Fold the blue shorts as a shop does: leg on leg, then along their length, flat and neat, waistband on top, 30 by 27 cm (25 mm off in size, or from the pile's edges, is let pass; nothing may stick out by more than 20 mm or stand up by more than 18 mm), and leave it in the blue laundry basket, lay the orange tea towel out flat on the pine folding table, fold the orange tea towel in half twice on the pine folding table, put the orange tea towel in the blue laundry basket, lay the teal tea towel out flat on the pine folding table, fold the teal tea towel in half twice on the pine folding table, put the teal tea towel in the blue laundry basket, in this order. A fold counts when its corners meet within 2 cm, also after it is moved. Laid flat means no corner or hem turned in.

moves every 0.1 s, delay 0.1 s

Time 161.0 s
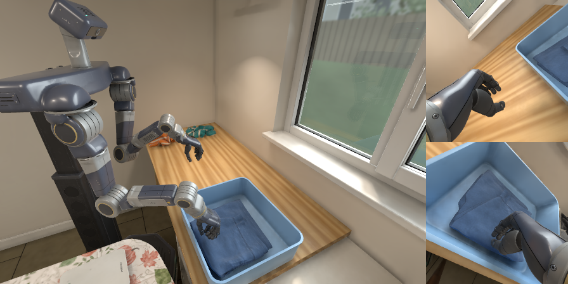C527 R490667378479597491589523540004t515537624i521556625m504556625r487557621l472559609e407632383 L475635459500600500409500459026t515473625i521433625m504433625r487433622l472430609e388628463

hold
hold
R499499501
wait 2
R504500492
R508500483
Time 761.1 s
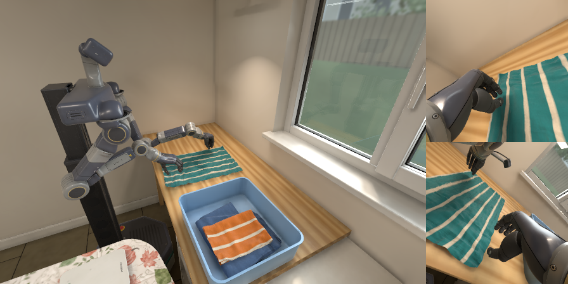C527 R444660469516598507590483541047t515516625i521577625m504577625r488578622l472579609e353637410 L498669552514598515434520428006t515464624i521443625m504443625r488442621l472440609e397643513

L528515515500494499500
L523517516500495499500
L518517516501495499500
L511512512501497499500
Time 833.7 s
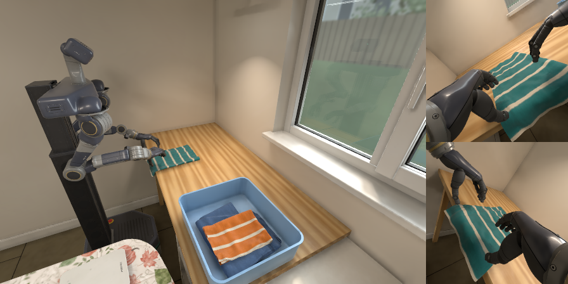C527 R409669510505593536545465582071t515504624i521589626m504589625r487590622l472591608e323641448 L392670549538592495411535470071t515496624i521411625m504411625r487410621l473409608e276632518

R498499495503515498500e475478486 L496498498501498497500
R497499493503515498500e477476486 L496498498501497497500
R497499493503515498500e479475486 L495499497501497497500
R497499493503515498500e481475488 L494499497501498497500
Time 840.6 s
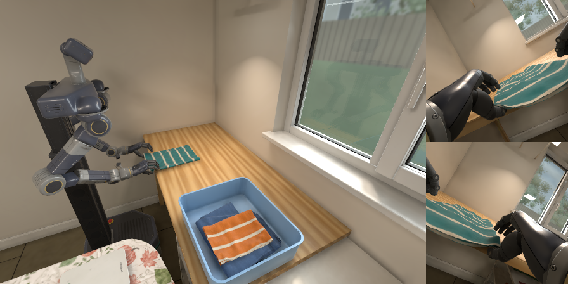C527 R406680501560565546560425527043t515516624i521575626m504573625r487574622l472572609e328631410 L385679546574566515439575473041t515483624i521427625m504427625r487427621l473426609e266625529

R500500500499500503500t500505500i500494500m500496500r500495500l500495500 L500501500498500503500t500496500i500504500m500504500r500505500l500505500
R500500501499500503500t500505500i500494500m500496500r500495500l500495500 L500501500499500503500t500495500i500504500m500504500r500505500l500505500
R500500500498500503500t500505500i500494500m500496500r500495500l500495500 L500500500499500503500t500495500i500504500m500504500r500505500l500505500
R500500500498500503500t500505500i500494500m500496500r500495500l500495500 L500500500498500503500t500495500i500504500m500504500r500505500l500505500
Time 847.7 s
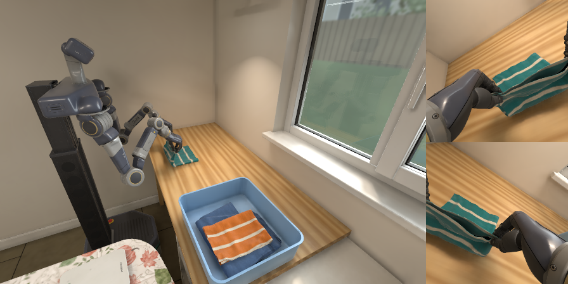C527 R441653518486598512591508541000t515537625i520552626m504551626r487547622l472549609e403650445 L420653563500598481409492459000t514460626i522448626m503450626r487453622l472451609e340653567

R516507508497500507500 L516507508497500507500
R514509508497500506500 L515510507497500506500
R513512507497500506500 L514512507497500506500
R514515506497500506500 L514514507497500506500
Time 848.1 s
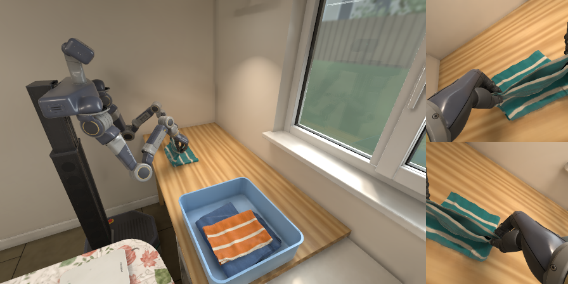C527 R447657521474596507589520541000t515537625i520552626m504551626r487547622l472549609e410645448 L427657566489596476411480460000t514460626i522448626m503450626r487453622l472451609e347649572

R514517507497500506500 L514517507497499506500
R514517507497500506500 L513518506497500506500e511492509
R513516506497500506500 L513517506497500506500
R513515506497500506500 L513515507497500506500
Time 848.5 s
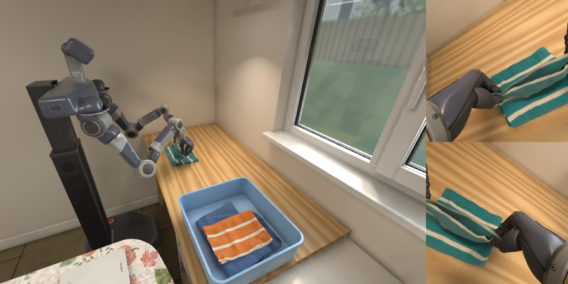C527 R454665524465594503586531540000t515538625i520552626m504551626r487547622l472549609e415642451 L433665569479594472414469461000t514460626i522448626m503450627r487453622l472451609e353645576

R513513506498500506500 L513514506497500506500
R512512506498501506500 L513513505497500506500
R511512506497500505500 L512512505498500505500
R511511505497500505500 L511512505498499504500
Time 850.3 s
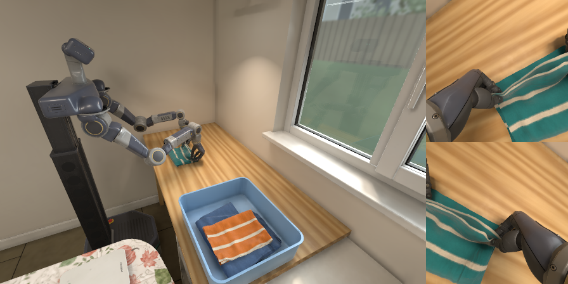C527 R465676529448585495579550536000t515538625i520552626m504551626r487547622l472549609e424633461 L445677574463585464421450464000t514460625i522448626m503450627r487453622l472451609e366636578

hold
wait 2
Rt503529487i499483493m501494497r500502500l499502500 L499499500t504470486i498516493m502507495r500498500l500497500
R499498499t501511494i500498498m500505499r499510501l498510501 L499498501t502490495i499499499m501494499r500493500l498489501
R499497499t500489499i501516500m500517501r499521502l499521501 Lt501514499i499486500m501482499r498474502l499477501
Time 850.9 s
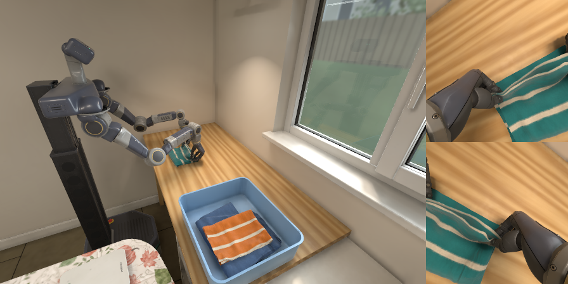C527 R465676529448585495579550536000t515538625i520553626m504552625r487550622l471552610e424633461 L445677574463585464421450464000t515459625i522446626m504448626r487451622l472448610e366636579

Rt500480500i501520499m500521501r500521500l500522500 L499498500t500521499i499480499m500480499r499473502l500477500
R500497500501500499500t500477501i501521499m501517500r501514499 L500497500t500526500i499480498r501481500
R500497500501500498500t500487500i500511499r501507498l501508499 L500497500501500498500t500514500i500488499m500490500r502493498l502493499
R500497500502500496500t500496500r500506499l501505499 L500497499502500496500t500504500i500496500l501496499
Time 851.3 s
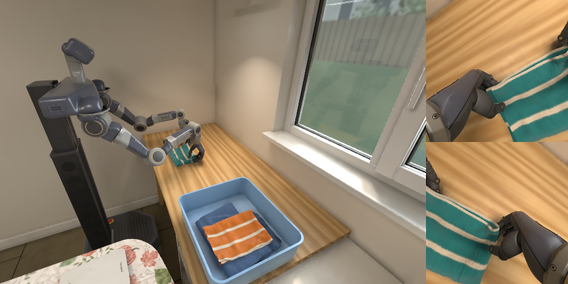C527 R465675530449586496579549536041t515519625i521574625m504573625r487570622l471574610e424633460 L445676575464586464420451464040t515481624i521425625m504428625r487425622l472425610e366636579

R500497500503500494500t500501500m500501500 L500497500503500494500r500500499
R500496500504500492500t500501500r500503500 L500496500504500492500
R500495500505500491500 L500495500505500490500i500501500
R501494500505500489500e493508488 L500494500505500489500
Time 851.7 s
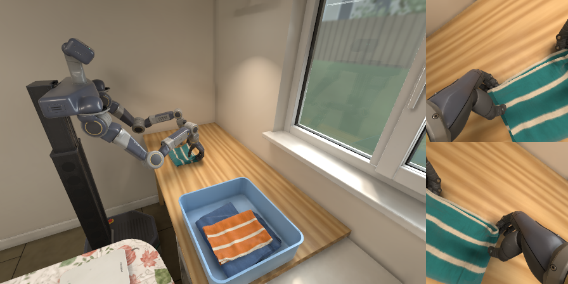C527 R466674530459591501584537539041t515519624i521575625m504574625r487575621l472577609e420637457 L446675575474592469415463461041t515481624i521425625m504425625r487425621l472423609e361640578

R501494500505500488500 L501493500505500488500
R500493500506500488500 L501493500506500488500
R500492500506500488500 L500492500506500488500
R500491500506500489500 L499491500506500489500
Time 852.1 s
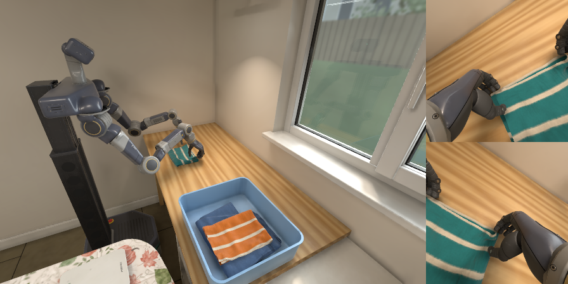C527 R468671531477597509590517541041t515519624i521575625m504574625r487575621l472577609e415642452 L447672576492597477410483459040t515481624i521426625m504425625r487425621l472423609e354645575

R499490500505500490500 L500490500505500490500
R499491499504500491500 L500491500504500491500
R499492499504500492500 L499492499504500492500
R499493499503500493500 L498494499503500493500
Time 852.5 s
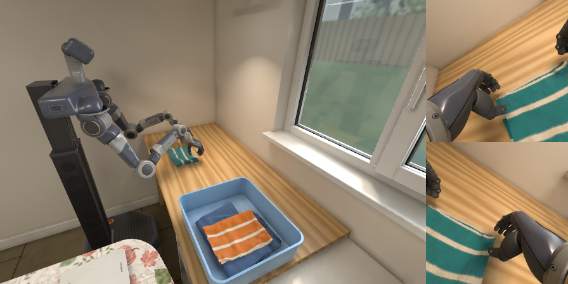C527 R468668531491598515591502542041t515519624i521575625m504574625r487575621l472577609e410645449 L448669576506599484409498458040t515481624i521426625m504425625r487425621l472423609e349648572

R498495500502500495500 L498495499502500495500
R499497500 L499497499
hold
hold
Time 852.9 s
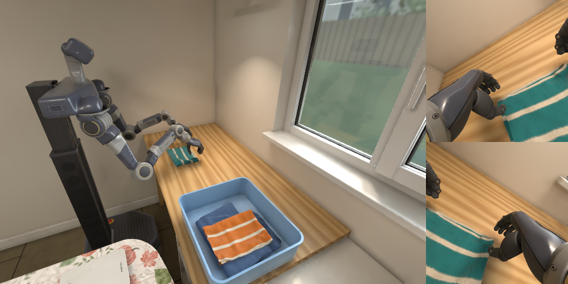C527 R468666531496598517591497542041t515519624i521575625m504574625r487575621l472577609e409646448 L448667576510598485409503459040t515481624i521426625m504425625r487425621l472423609e347649571

hold
L499499499501506499500t500496500i500504500m500504500r500504500l500505500e499498506
L498500499502513499500t500488500i500512500m500512500r500512500l500513500
L498501500502516500500i500512500m500512500
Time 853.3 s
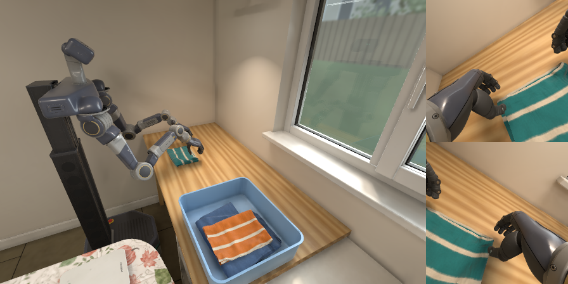C527 R468666531496598517591497542041t515519624i521575625m504574625r487575621l472577609e409646448 L448668576509599486406504467032t515477624i521430626m504429626r487430622l472428609e346649573

L499500499502516500500t500498500i500502500m500501500r500506500l500505500
L499500500502515500500t501488497i500506498m500503499r500503500l500503500
L499501499502515500500t500500499i500502500m500501500
L499501499502515499500t501490498i500508499m500506499
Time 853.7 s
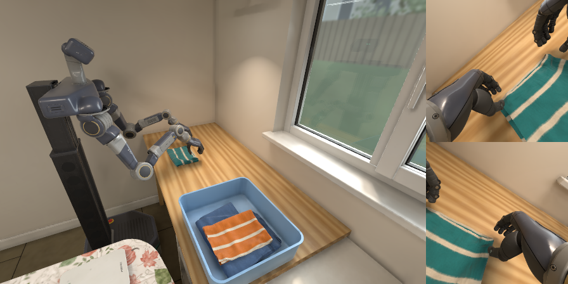C527 R468666531496598517591497542041t515519624i521575625m504574625r487575621l472577609e409646448 L448668576506599487401505491014t516466623i521439625m504436625r487437622l472436609e347647576

L499501499502515499500t501485495i499510497m500506498r500501500
L498502499502516500500t499502501i500499500m500502500
L498501499502516500500t499502501i500499500m500501500
L499501499502515500500t500498500i500501500m500502500
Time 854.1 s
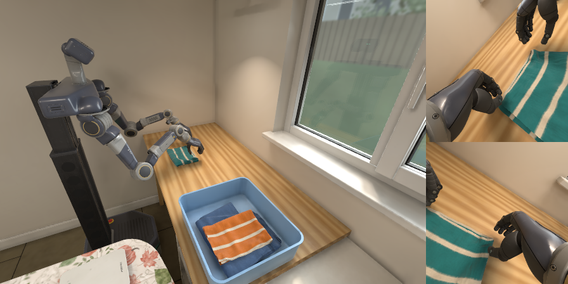C527 R468666531496598517591497542041t515519624i521575625m504574625r487575621l472577609e409646448 L447669576504599489401505515008t515463623i521441624m504440625r487438622l472436609e348646579

L499501500502515499500t500505502i500497501m500499501
L498501500501515499500t500505502
L498501500501515499500
L498501500502515499500m500499500
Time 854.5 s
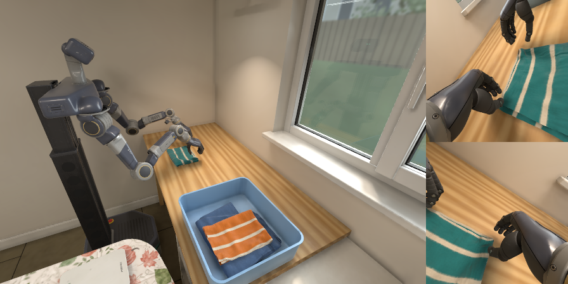C527 R468666531496598517591497542041t515519624i521575625m504574625r487575621l472577609e409646448 L447670576503600491408506538013t515467624i521439625m504439626r487438622l472436609e350643582

L498501499502515499500
L498501500501516499500
L498502500501516499500
L498502500501515499500
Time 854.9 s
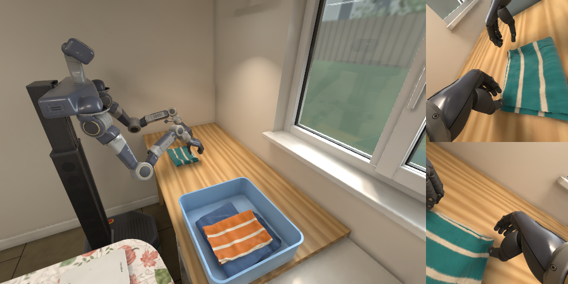C527 R468666531496598517591497542041t515519624i521575625m504574625r487575621l472577609e409646448 L446671576502600493420506559014t515467625i521439625m504439625r487438622l472436609e353640585

L498502500501515499500
L498502501502515499500
L499503501502515499500
L499504500501515499500e511488507
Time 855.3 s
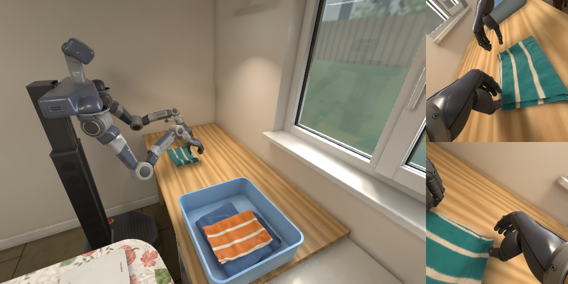C527 R468666531496598517591497542041t515519624i521575625m504574625r487575621l472577609e409646448 L446672577502600494435506576014t515467625i521439625m504439625r487438622l472436609e357636587

L498505499501515499500
L498509500501511499500
L499512499501507499500
L499508499501504500500
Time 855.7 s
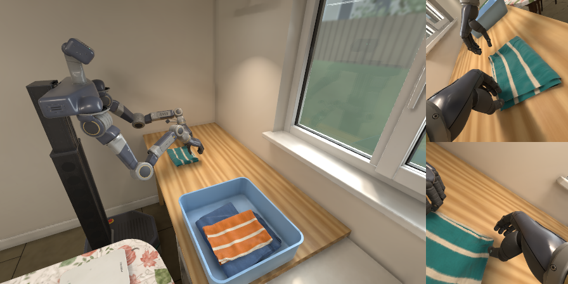C527 R468666531496598517591497542041t515519624i521575625m504574625r487575621l472577609e409646448 L446676577503600495450505586014t515467625i521439625m504439625r487438622l472436609e360633588

hold
hold
hold
L499501500
L499504500499500499500
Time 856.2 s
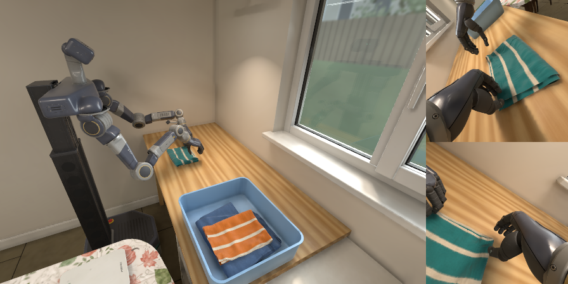C527 R468666531496598517591497542041t515519624i521575625m504574625r487575621l472577609e409646448 L446677577502600496451505587014t515467625i521439625m504439625r487438622l472436609e360633588

L499507500
L499507501
L499507501
L498507501499499500500
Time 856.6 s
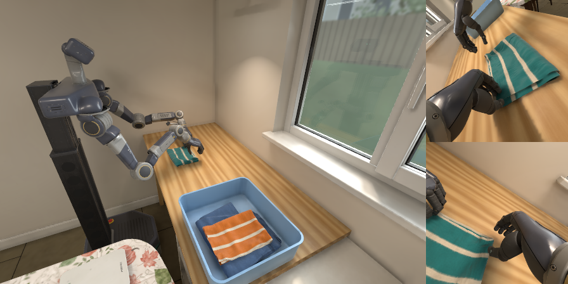C527 R468666531496598517591497542041t515519624i521575625m504574625r487575621l472577609e409646448 L446681577503600495451506587014t515467625i521439625m504439625r487438622l472436609e360634587

L498506500
L498505500500500500500
L499504500t500501500
hold
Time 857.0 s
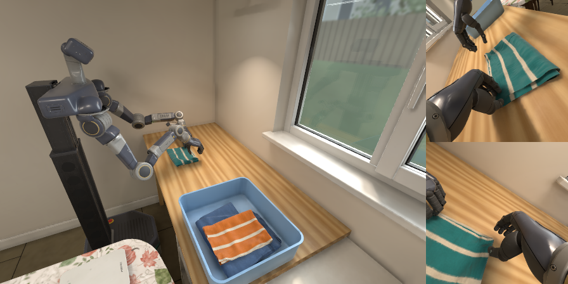C527 R468666531496598517591497542041t515519624i521575625m504574625r487575621l472577609e409646448 L446681577504600494451507587014t515467624i521439625m504439625r487438622l472436609e360634587

L499503500
hold
L498502500t500501500i501500500
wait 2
Li500500501
Lt500502501
hold
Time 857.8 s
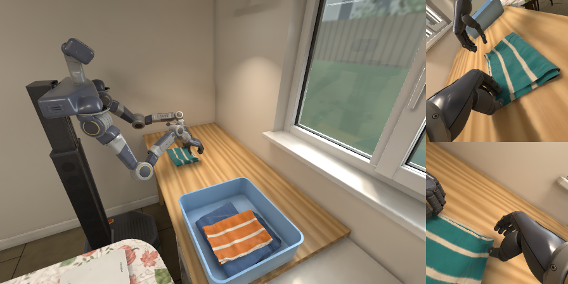C527 R468666531496598517591497542041t515519624i521575625m504574625r487575621l472577609e409646448 L446681577503600494451507587014t515467624i521439626m504439625r487438622l472436609e360634587

hold
Lt500496500i500505499m500505500r500505500l500505500
L498502502t500495500
L497502503m500505500
L497502503t501489497i499506498m500502499r500506500l501505500
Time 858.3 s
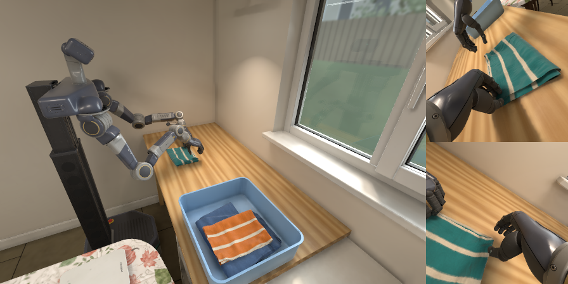C527 R468666531496598517591497542041t515519624i521575625m504574625r487575621l472577609e409646448 L446681578503600494451507587008t515465625i521443625m504441625r487442622l472441609e360634587

L497502502t502481493i499511497m500505498l500505500
Lt502481492m500506497r500505500
Lt501490496i500506498m500504499
Lt501494498i500505498l500502500
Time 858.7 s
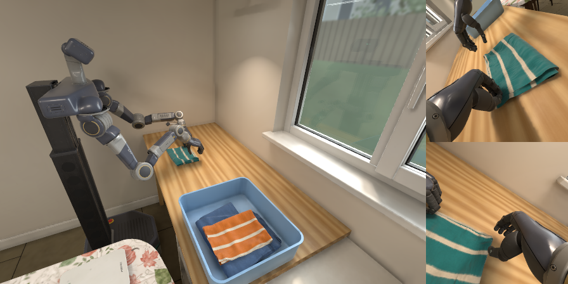C527 R468666531496598517591497542041t515519624i521575625m504574625r487575621l472577609e409646448 L445681579503600494451507587000t515455621i521447625m504446624r487448622l472446609e360634587

Lt501497499i499504498r500501500
Lt501499500i499503499m500499501
Lt501500501i499502500r500501500
Lt501501501i500501500
Lt501501501r500501500
Lr500501500l500501500
Lt501501500i500501500
R498500499499500499500t500502500m500499500r500498500l500498500 L498498499t501503501i500498501m500497501r500498500l500499501
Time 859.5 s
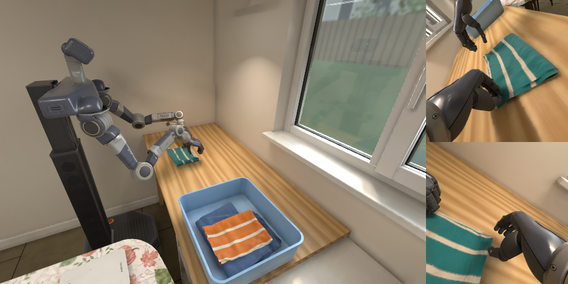C527 R468666531496598517591497542041t515519624i521575625m504574625r487575621l472577609e409646448 L445681579503600494451507587000t514458623i521447625m504446624r487450622l472448609e360634587

R496502498497500498500t500507499i500498500m500498499 L498491499t501513502i500488502m500488502r500492500l498489502
R494504497495500497500t500502500i500501500m500499500 L499487498t501521501i500481501m500479501r499475501l499476501
R493505497494500498500t500506499i500497500m500498500 L498485497501501500500t500524500i500480500m500483500r500472500l501474499
R493507496494500499500t500498500i500498500m500499500 L497487494502502501500i500485499m500488499
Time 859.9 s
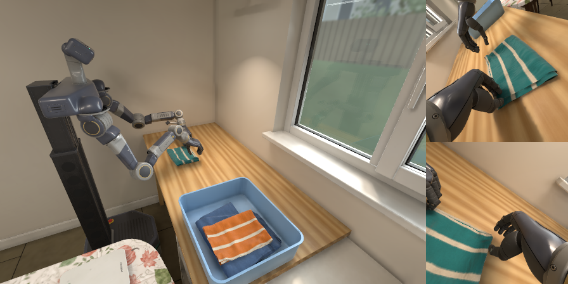C527 R467668530498599511591497542036t515523624i521574625m504573625r487573621l472575609e408647449 L445677578503600494451507587026t515473625i521433626m504431626r487435623l470432611e359634588

R493508496495500499500t500502500i500499500 L495489490502502501500i500490499m500493499l502491498
R494510496496500498500t500497500i500500501 L494489487502502501500m500495500
R495509498497500499500 L494490487502502501500i500498500
R497508499497501499500t500497500i500499500 L494491488501502501500
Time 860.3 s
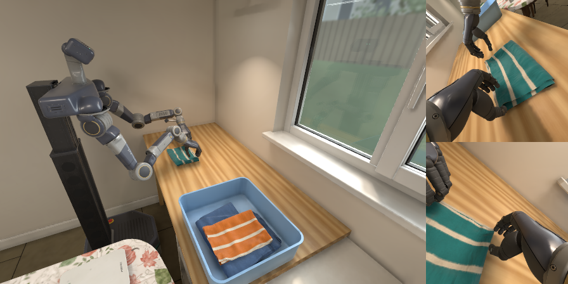C527 R464672528500600504591498542034t515523624i521573626m504572625r487573621l472575609e406648449 L443672574502600497454503589050t515485624i521421625m504421625r487420622l473419609e359634588

R498508499497500499500 L494491488
R499507499498500499500 L495493491501501500500
hold
L498499499
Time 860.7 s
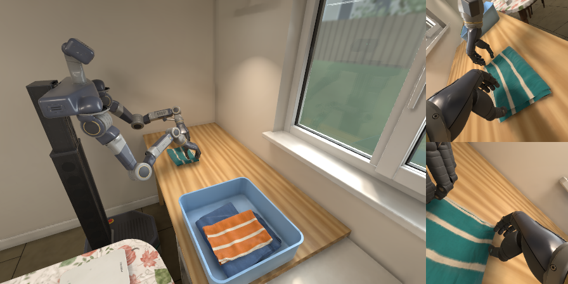C527 R464675528501600501591499542036t515521624i521572625m504572625r487573621l472575609e406648449 L441670570501600498455502589050t515486624i521421626m504421625r487420622l473418609e358635587

hold
hold
R499502499
R499508499
R499513500
